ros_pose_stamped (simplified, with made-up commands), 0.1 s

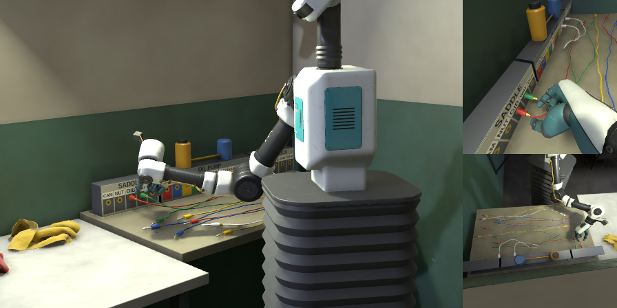R 486 -515 899, 54 -39 -75, -74 -64 -20, 12, tips 15 27 124, 15 66 125, 6 44 74, -10 40 66, -21 39 60. Base. Camera 459 1586 1442, -13 -97 -20, -99 13 -1
pose: {position: {x: 0.4856, y: -0.5150, z: 0.8993}, orientation: {x: 0.835, y: -0.421, z: 0.350, w: 0.058}}
gripper: {position: 0.0124}
thumb: {thumb_x: 0.0148, thumb_y: 0.0274, thumb_z: 0.1242}
index: {index_x: 0.0153, index_y: 0.0658, index_z: 0.1251}
middle: {middle_x: 0.0064, middle_y: 0.0438, middle_z: 0.0742}
ring: {ring_x: -0.0096, ring_y: 0.0402, ring_z: 0.0657}
little: {little_x: -0.0215, little_y: 0.0393, little_z: 0.0596}
base: {forward: 0.0000, left: 0.0000, turn_left: 0.000}

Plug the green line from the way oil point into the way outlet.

pose: {position: {x: 0.4759, y: -0.5198, z: 0.9128}, orientation: {x: 0.875, y: -0.369, z: 0.311, w: 0.025}}
gripper: {position: 0.0126}
thumb: {thumb_x: 0.0151, thumb_y: 0.0274, thumb_z: 0.1241}
index: {index_x: 0.0152, index_y: 0.0660, index_z: 0.1251}
middle: {middle_x: 0.0063, middle_y: 0.0439, middle_z: 0.0741}
ring: {ring_x: -0.0096, ring_y: 0.0403, ring_z: 0.0654}
little: {little_x: -0.0210, little_y: 0.0386, little_z: 0.0590}
